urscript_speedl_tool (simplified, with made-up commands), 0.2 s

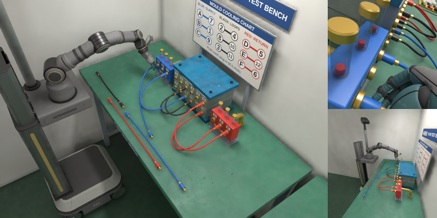R -66 1094 1427, 24 92 31, 40 19 -90, 10, tips 11 29 104, 19 52 106, 3 51 106. Base. Camera 1190, 0 72 69, 100 0 0

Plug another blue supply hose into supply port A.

speedl(in_tool([-0.005, 0.000, -0.001, 0.01, -0.03, 0.01]), a=5)
rq_move(255)
set_thumb([-0.021, -0.093, 0.036])
set_index([0.007, 0.053, 0.020])
set_middle([-0.008, 0.063, 0.026])
set_base([0.000, 0.000, 0.00])
